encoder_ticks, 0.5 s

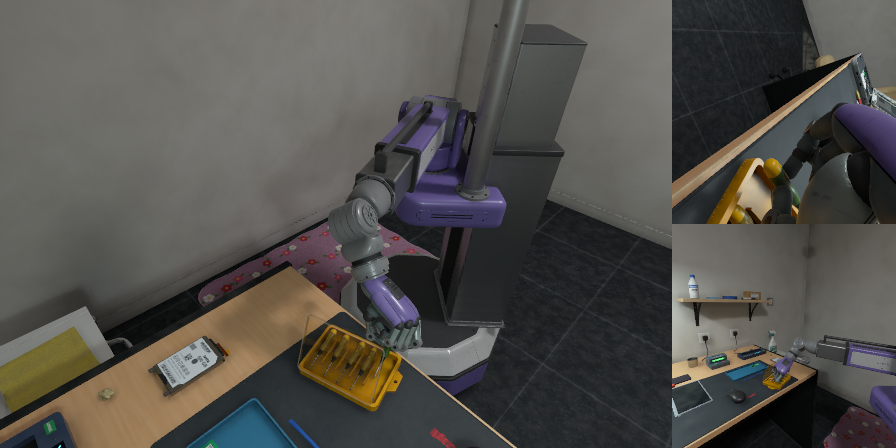R joints -68 93 112 37 -69 -98, 207 664 39, 20 37 -91, -88 47 0, 0, tips 18 36 104, 19 59 104, 7 33 77, -8 30 69, -17 31 62. Torso joints 445. Camera 283 1109 625, 3 -81 -58, -100 -4 1
1276,3106,112,2470,1263,928,0,18,36,104,19,59,104,7,33,77,-8,30,69,-17,31,62,445

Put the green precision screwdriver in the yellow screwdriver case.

1278,3081,129,2477,1282,909,0,18,37,103,20,56,102,7,33,78,-8,29,69,-16,31,63,445
